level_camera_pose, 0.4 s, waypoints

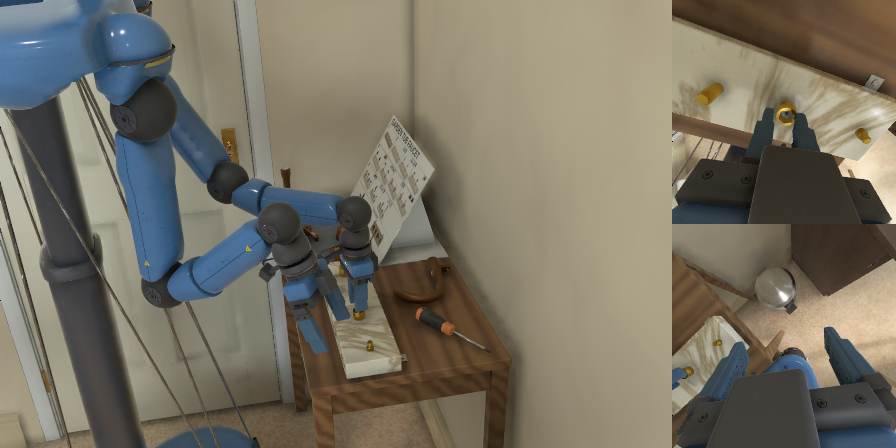R -53 790 1085, 35 93 -14, -38 0 -93, 94. L -1 928 1377, 0 100 0, 31 0 -95, 26. Base. Camera 1009, -3 47 88, 100 6 0
R487697521535593486462500407094 L500732594500600500531500405026 B500500500

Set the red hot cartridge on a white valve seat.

L495728629500600500531500405019
